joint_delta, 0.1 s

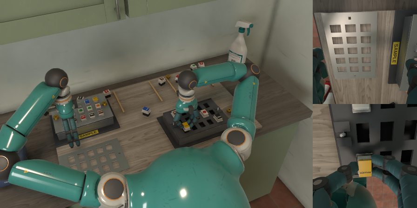R joints 124 73 -52 135 -56 101 8, 312 -149 1006, 1 -1 -100, -1 -100 1, 17, tips 0 -17 145, 12 17 146, -12 17 146. L joints 146 94 -79 111 -57 111 50, 395 290 1091, 0 0 -100, 100 -9 0, 126, tips 0 76 146, 12 -74 147, -12 -74 147. Torso joints 366. Base. Camera -437 275 1880, 70 -28 -66, -39 -92 -3

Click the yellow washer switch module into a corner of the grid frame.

R485500495512484490502484t500523489i500480492m500480492 L500500500499500500500499t500500500i500500500m500500500
